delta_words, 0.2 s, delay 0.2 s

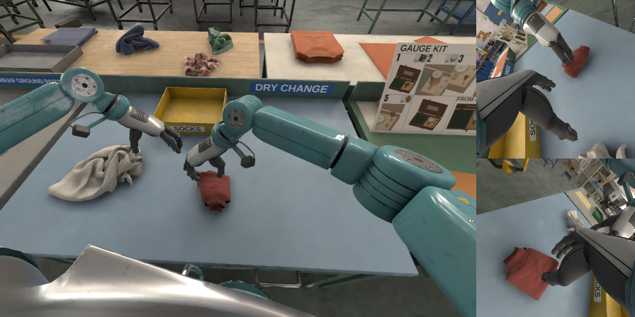R -83 460 290, 4 100 1, -100 4 -6, 45, tips 15 17 124, 21 77 126, 4 77 126. L -234 434 361, -8 100 -1, -99 -8 -12, 96, tips 15 12 123, 21 -106 124, 4 -106 125. Base. Head 15 53. Camera 1394, 0 80 60, 100 0 0

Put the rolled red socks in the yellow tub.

R right 73 up 18 near 18 cw 8 tipleft 10 open 1t500500500i500500500m500500500 L right 8 near 6 tipaway 0t500500500i500500500m500500500 B500500500 E499500
